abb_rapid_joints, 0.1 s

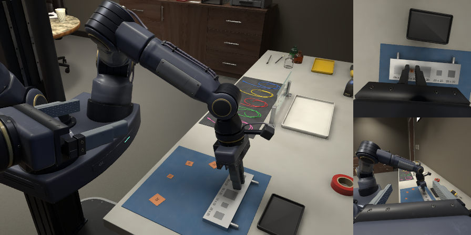R joints 63 8 21 100 53 100 55, 372 -300 1118, 29 94 -16, 96 -29 5, 110. L joints -60 75 -62 80 50 49 170, 563 -24 828, 25 -2 -97, -9 -100 0, 15. Torso joints 455. Camera 644 -608 1344, -35 79 -50, 91 40 1
T_ROB_R: MoveAbsJ [62.9,7.8,21.0,99.5,53.3,100.4,55.0], vmax, fine, tool0;
T_ROB_R: g_MoveTo 110.0;
T_ROB_L: MoveAbsJ [-59.5,75.1,-62.1,80.4,49.8,48.8,169.7], vmax, fine, tool0;
T_ROB_L: g_MoveTo 15.4;
Set_torso [455.1];

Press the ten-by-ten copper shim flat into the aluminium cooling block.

T_ROB_L: MoveAbsJ [-59.6,74.6,-62.3,80.7,49.6,49.0,169.5], vmax, fine, tool0;
